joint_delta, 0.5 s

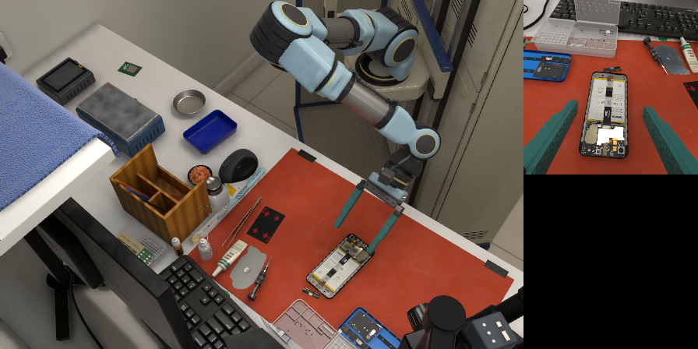R joints 63 58 78 135 62 -87 128, 641 -299 841, 49 -59 -64, -77 -63 0, 80. Torso joints 540. Camera 1209 -512 1892, -58 2 -81, 10 99 -5

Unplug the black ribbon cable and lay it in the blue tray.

R510532463472448521479471
